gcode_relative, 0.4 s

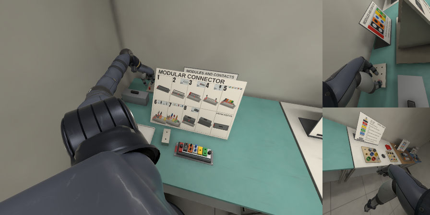R 408 -364 337, 0 0 -100, 100 0 0, 96, tips 15 -12 123, 21 106 124, 4 106 125, -13 107 122, -28 104 102. L 383 703 87, -2 -3 -100, -97 23 1, 8, tips 15 -31 124, 16 -64 126, 6 -43 74, -10 -41 66, -21 -39 59. Base. Head 59 49. Camera 91 67 646, 34 56 -75, 85 -52 0

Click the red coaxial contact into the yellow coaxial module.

T2 G91 G1 X9.0 Y15.2 Z-17.1 A0.7 B-0.7 C2.1 S7.7
